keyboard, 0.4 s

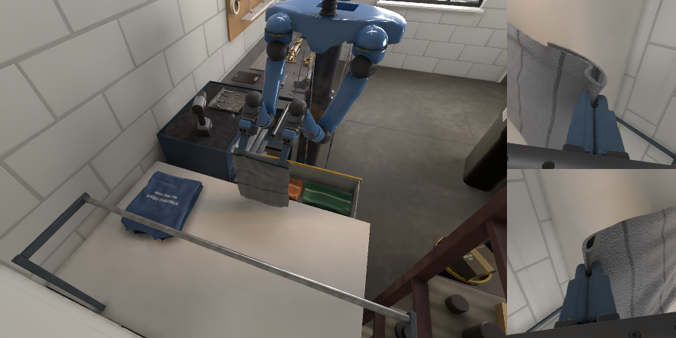R -67 743 800, -26 69 -68, 24 73 64, 5. L 109 743 732, -29 69 -67, -25 -73 -64, 5. Base. Camera 1902, -1 74 68, 100 2 0

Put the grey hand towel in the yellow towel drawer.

R> d36 r1 w40 x5 L> d37 r2 w41 e2 j1 x1
